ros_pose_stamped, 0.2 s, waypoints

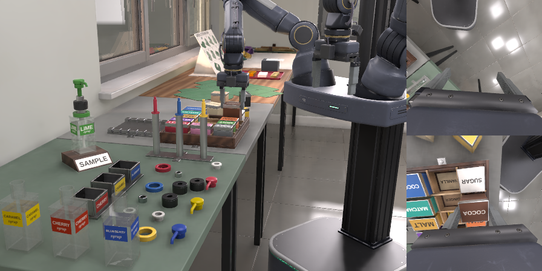R 366 -250 107, 0 0 -100, -64 77 0, 63. L 409 237 259, 0 0 -100, 0 100 0, 110. Base. Camera 1390 1040 495, -54 -79 -29, -82 57 0
right_pose: {position: {x: 0.3662, y: -0.2505, z: 0.1066}, orientation: {x: 0.343, y: -0.939, z: 0.000, w: 0.001}}
right_gripper: {position: 0.0627}
left_pose: {position: {x: 0.4090, y: 0.2373, z: 0.2592}, orientation: {x: 0.000, y: -1.000, z: 0.000, w: 0.001}}
left_gripper: {position: 0.1100}
base: {forward: 0.0000, left: 0.0000, turn_left: 0.000}

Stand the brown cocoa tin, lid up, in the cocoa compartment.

right_pose: {position: {x: 0.3669, y: -0.2497, z: 0.1015}, orientation: {x: 0.342, y: -0.940, z: 0.000, w: 0.001}}
right_gripper: {position: 0.0573}
left_pose: {position: {x: 0.4091, y: 0.2373, z: 0.2592}, orientation: {x: 0.000, y: -1.000, z: 0.000, w: 0.000}}
base: {forward: 0.0001, left: -0.0001, turn_left: 0.000}
